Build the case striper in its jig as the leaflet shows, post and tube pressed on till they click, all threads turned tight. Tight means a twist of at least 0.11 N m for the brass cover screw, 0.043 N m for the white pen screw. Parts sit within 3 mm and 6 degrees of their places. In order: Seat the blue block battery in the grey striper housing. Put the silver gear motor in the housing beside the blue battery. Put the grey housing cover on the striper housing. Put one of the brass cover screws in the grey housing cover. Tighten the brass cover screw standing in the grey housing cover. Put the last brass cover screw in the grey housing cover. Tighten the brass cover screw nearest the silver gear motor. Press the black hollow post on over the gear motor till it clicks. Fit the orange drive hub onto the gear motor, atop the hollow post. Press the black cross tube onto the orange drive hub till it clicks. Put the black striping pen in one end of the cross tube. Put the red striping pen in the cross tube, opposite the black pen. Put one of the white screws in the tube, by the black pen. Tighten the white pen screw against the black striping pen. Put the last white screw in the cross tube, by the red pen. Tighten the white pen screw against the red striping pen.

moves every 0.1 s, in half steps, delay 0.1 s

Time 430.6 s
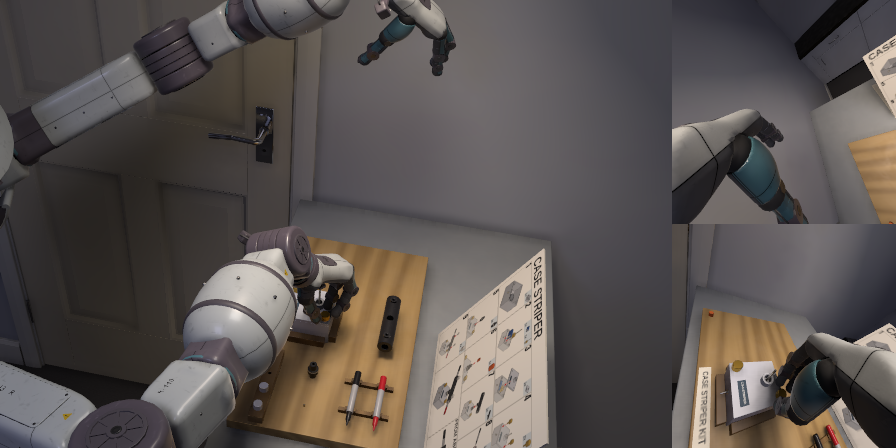C538 R516764519503600503578496563017t521539653i534576654m509577654e457703392 L545668590479593530403485479119t521514652i530370654m506370654e440674591

R500502500t500502500i500499500m500498500
R500504500t500505500i500495500m500495500
R500504500t500505500m500495500
R500504500t500505500i500495500m500495500
Rt500501500i500499500m500499500
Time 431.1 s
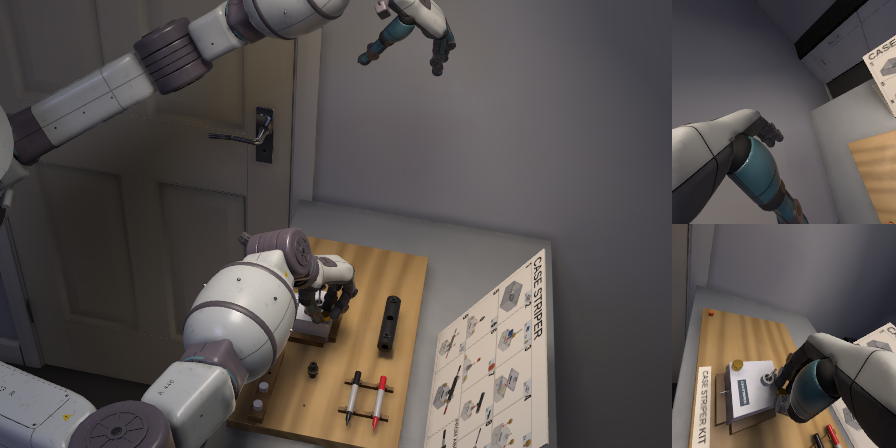C538 R516764519503600503578496563010t522542653i534573655m509573655e457703392 L545668590479593530403485479119t521514652i530370654m506370654e440674591

R500502500500502500500t500505498i499498499m500498498
R500504500500518500500t501509497i499497499m500497498
R500504502500540500500t501510497i499496498m500496498
R500502502500566500500t501508497
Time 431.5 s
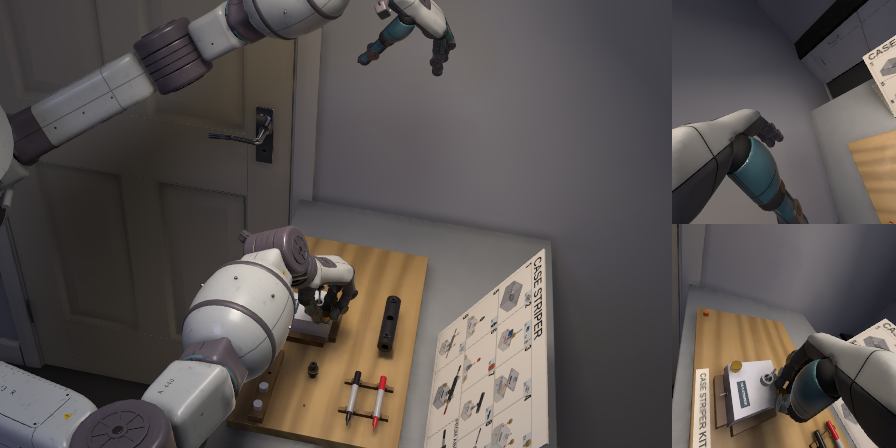C538 R516764519503600503583496556008t521544653i534572655m509572654e457703392 L545668590479593530403485479119t521514652i530370654m506370654e440674591

R499502504500586500500t501508498
R499500504498596500500
R501500504498598500500e537472598
R501500504498598500500
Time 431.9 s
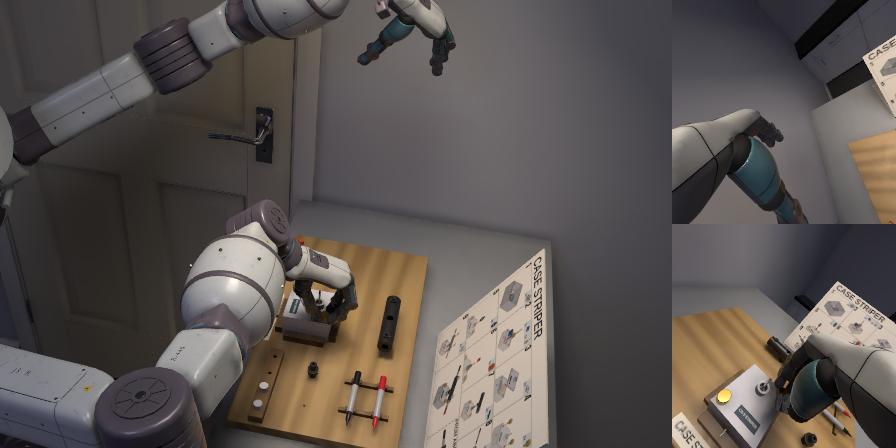C538 R516765519503600502600497500008t521544653i534572654m509572654e462701403 L545668590479593530403485479119t521514652i530370654m506370654e440674591

R502500502498596500500e533486608
R502500502496580499500
R502500502496558499500e513478572
R500500500496532499500
